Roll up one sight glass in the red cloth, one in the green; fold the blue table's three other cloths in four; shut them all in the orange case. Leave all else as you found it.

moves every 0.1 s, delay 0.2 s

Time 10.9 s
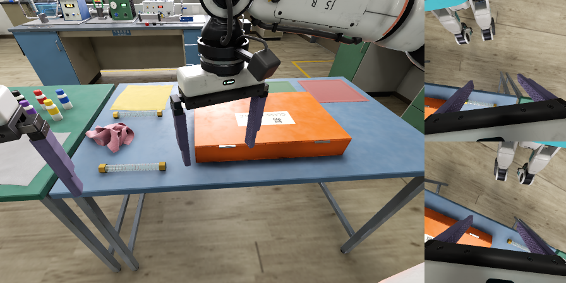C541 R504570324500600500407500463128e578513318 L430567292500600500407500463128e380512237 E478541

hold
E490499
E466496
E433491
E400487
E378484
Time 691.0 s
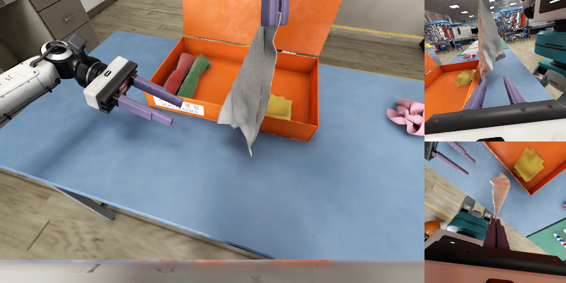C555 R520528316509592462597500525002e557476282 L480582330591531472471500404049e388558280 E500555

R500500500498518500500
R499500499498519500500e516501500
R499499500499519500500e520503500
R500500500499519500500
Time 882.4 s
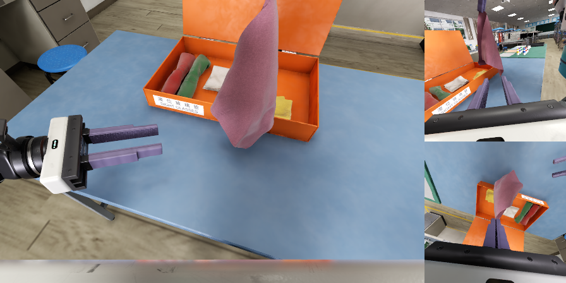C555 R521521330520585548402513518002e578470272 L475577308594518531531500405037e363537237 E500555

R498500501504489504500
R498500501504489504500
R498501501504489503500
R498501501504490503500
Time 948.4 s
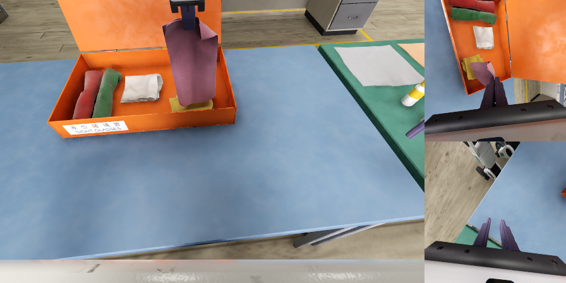C555 R590567299500600500445500584027e635518242 L488549361494583555491444583003e423508300 E500555

L499512521
L499511521501500500500
L499511521
L500510522
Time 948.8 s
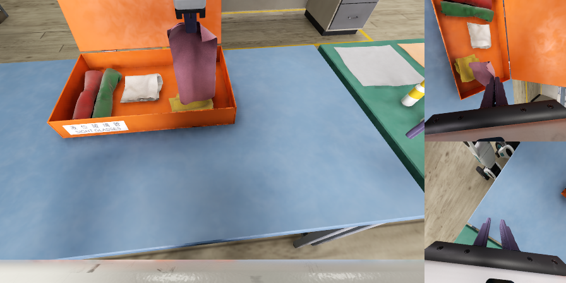C555 R590567299500600500445500584027e635518242 L488554370494583555491444583003e425512302 E500555

L499509522502501500500
L499509521
L499509521
L498508521501500500500
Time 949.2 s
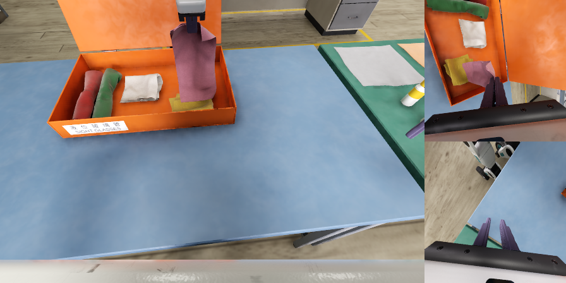C555 R590567299500600500445500584027e635518242 L488559379494582557491443582003e428515303 E500555

L498507520
L498505519501500500500
L498505518
L498505517501500500500
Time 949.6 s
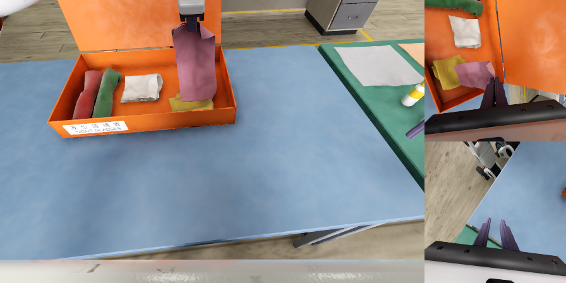C555 R590567299500600500445500584027e635518242 L487562388494582557491443581003e432518304 E500555

L498505517
L499503513501500500500
L500502508
hold
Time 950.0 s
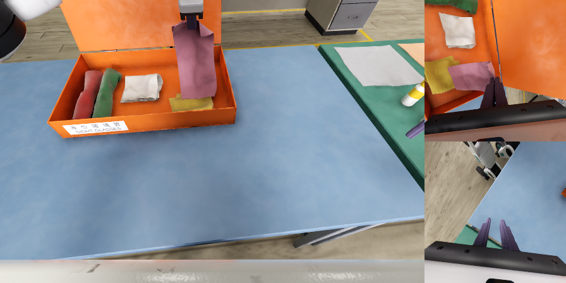C555 R590567299500600500445500584027e635518242 L486564396494582558491442581003e437520305 E500555

L500500501
hold
hold
hold
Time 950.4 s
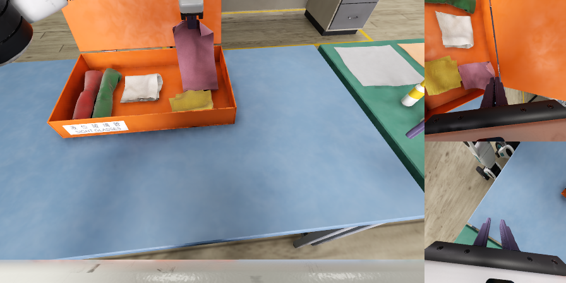C555 R590567299500600500445500584027e635518242 L486565397494581558491442581003e438520305 E500555

hold
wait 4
L499500502
L499500506
L499502510501500500500
